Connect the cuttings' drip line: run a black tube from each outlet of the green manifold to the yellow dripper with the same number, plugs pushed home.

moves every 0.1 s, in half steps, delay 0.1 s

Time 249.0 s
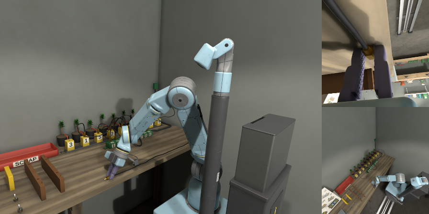C513 R450625436466587464572500430014e519525423

hold
hold
hold
R493476504504498499500
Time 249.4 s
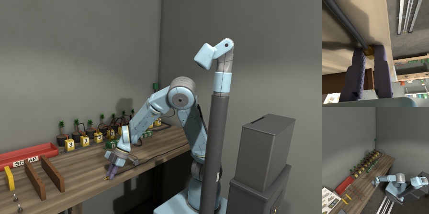C513 R450625436466587464572500430013e519525423

R482454510512496499500e525492498
R462448523523492499500e508502483
R446458534531486496500e480518470
R437460543533482492500e460528469
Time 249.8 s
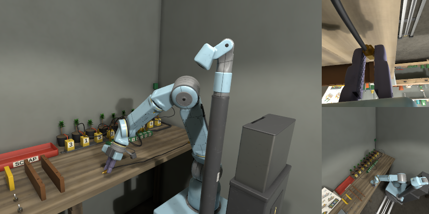C513 R444616439468591473575508435013e520526420

R436458541533482488500e447532475
R436458541530482487500e441534484
R436460541527480486500e438536494
R434462542527478486500e435540503
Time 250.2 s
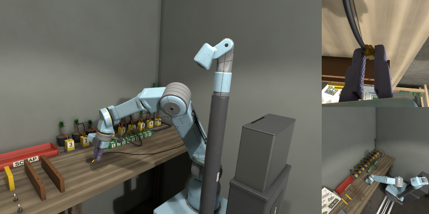C513 R430607448478597492585515449013e508533417

R433466543529478485500e431544508
R429474545532478486500e427550511
R428482547534476486500e427554513
R425490546537476487500e429562512
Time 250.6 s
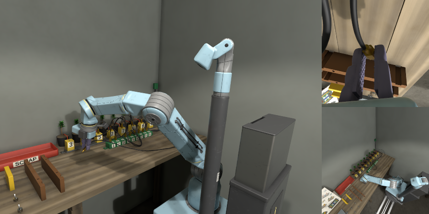C513 R414600458489599512594514468013e492544419

R423496547541478489500e430568511
R422500548546478493500e435570511
R423502550549478494500e441574509
R421500551553480496500e442580510
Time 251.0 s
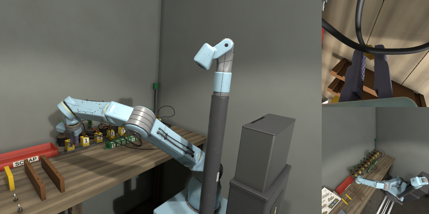C513 R398599468492591541598514489013e477560421

R420500549554482497500e444584517
R423498547553482496500e444588528
R427498552552484491500
R448504562545488489500
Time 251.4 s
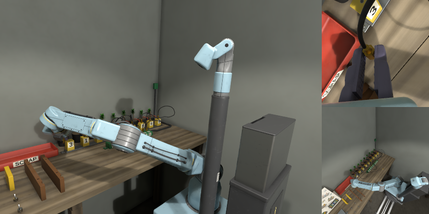C513 R380600479487568572599511508013e465579429

R468508570539492486500
R483508564524496489500
R491510554509498496500
R497504531
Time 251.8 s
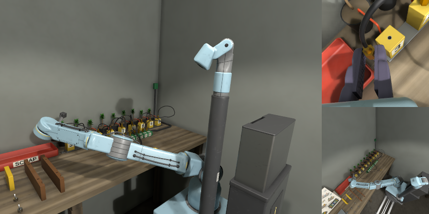C513 R374601494488550586599500514013e460589440

R498502511
hold
hold
R513502505
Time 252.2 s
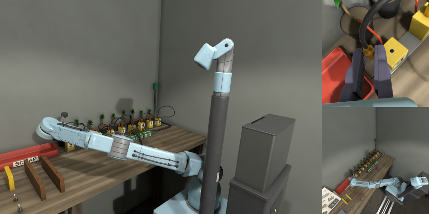C513 R373602496488550586599500514013e459589441

R529504514502500499500
R533506514
R524512510
R512514504
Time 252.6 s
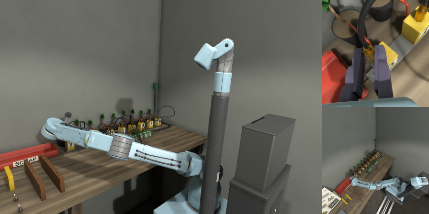C513 R379603499488550586599500514013e463584430

R504516502
R500518500499500498500
R500520500497500499500
R500528500494500499500
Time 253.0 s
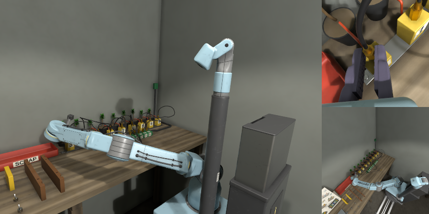C513 R380606499488550586599499514013e463584429

R500534500
R500540500
R500536500
R500536500
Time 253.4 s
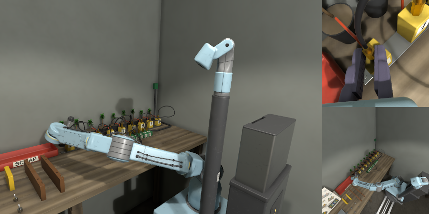C513 R380608499487549586599500515013e463585428

hold
hold
hold
hold
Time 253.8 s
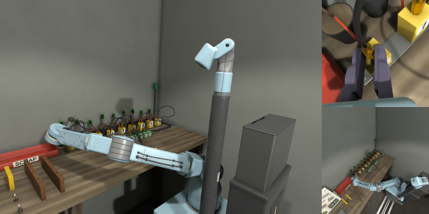C513 R380609499487549586599500515013e463585427

R500516500495502496500
R500502500498502497500
R500498500
R500496500
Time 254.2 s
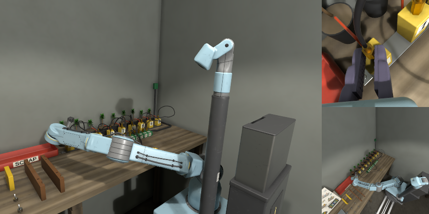C513 R380609499488549586599499514013e463585428

hold
hold
hold
R500498500
R500500500500500500511
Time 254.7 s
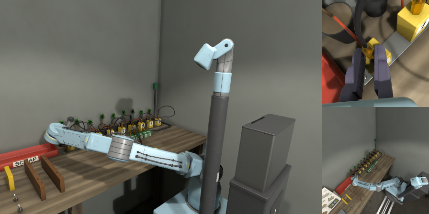C513 R380609499488550586599499514013e463585428

hold
hold
hold
R499498496
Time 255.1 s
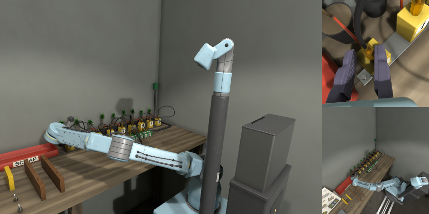C513 R380609499488550586599499514024e463585429

R504480478
R511456459499500503500e516478467
R516426453499502506500e520466469
R516402453497506509500e522456485
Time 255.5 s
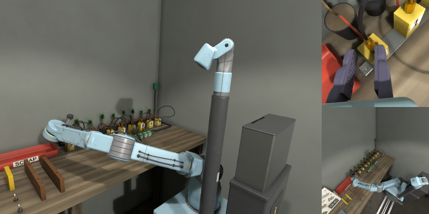C513 R382599492488550586599501514024e466580424

R524390460491514526500e524448496
R532394469486524541500
R543404471482534556500
R547426470481538564500
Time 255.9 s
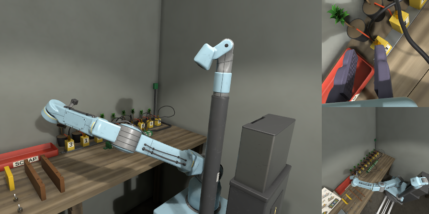C513 R389576485487555583595530495024e472568422

R549460472481542568500
R548486475481544568500
R548498475481544571500e541486431
R548498475481544571500e541494431
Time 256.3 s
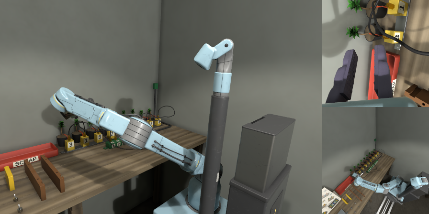C513 R400571479483560578561569460024e482561409

R547498473479544570500e539496437
R548498475478544571500e537500441
R548500475477544569500
R548500477474546566500
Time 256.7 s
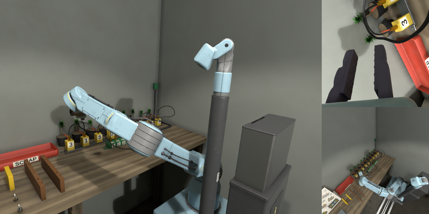C513 R410571473476563574503577436024e491561396

R548500485472546562500
R545502491470546559500e519510468
R544504501467548559500e512512475
R544508511465548555500e507508486
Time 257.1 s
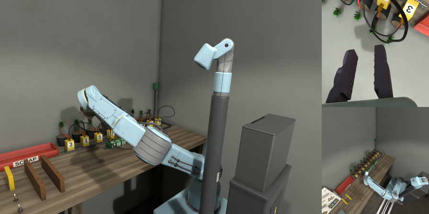C513 R421571471472567568447549430024e496563389

R545508523462550550500e502500499
R543508528459550547500e496496508
R543510531459552542500
R545510530456556539500
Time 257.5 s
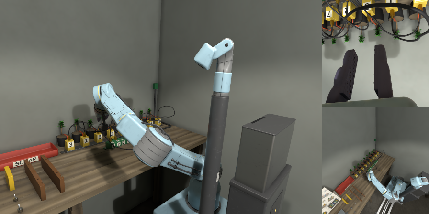C513 R430573477470576557413503451024e495562390

R543510528456556535500
R546510529455560530500
R547510526455562526500
R547512519454564524500
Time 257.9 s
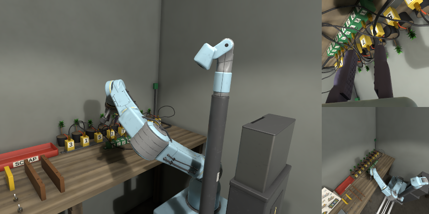C513 R440575483474587542404472499024e492559396

R551512511456566520500e487492528
R552510506458568516500e488494525
R553512500459568514500e490492521
R555512496459570511500
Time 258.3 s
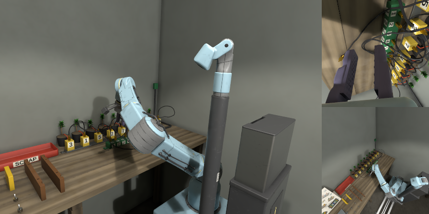C513 R451577485479595524423469555024e490557401

R556512493461572507500
R554512495463574506500
R554512495467572505500
R550510495471568503500
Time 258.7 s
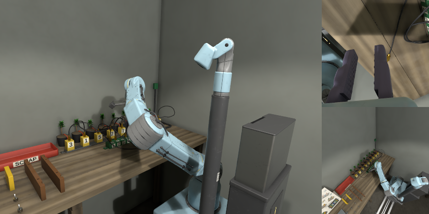C513 R464580484483598507467487593024e489556405

R540508495476556504500
R528506498482540502500
R516502499491520501500
hold
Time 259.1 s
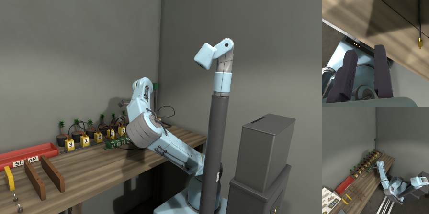C513 R470581483482598499498500600024e488555406

R500500500500500500500
hold
hold
Re515488497
Re533470495
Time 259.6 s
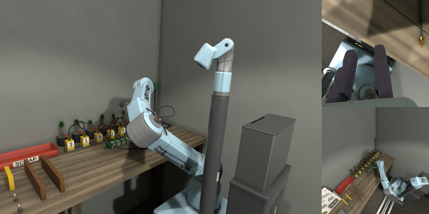C513 R470581483483598499498500600024e489555406

Re543458495
Re547456497
Re549456501
R500500500e551456504
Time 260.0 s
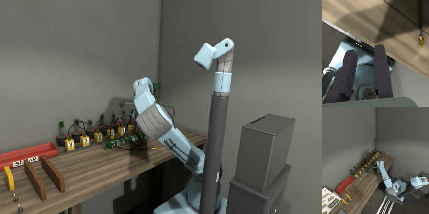C513 R470581483483598499498500600024e499545406

Re552456508
Re554456512
R500500500e542466512
Re522484507
